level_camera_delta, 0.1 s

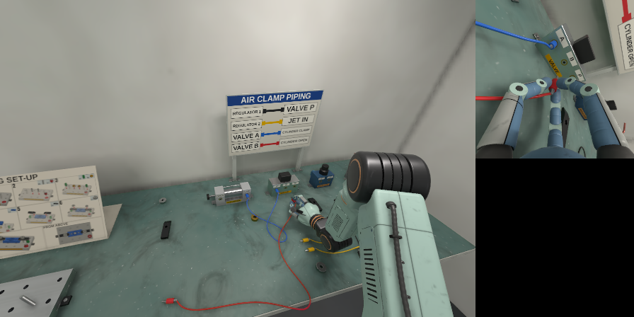R 267 630 587, -24 30 92, 81 -47 36, 11, tips 0 -14 148, 10 6 146, -11 8 147. Base. Head -13 33. Camera 1528, 0 55 83, 100 0 0

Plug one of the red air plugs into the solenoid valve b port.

R493499521501504501489t500506497i496497498m506495497 B500500500
